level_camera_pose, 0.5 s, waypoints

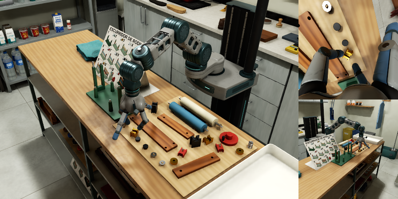R -70 803 986, 0 100 0, -83 0 56, 43, tips 0 -31 157, 124 0 138, 0 31 158, -124 0 138. Base. Camera 875, 0 56 83, 100 0 0
R482701497500600500417500556043t500500500i500500500m500500500r500500500 B500500500

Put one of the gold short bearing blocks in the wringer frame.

R483710496500600500418500557043
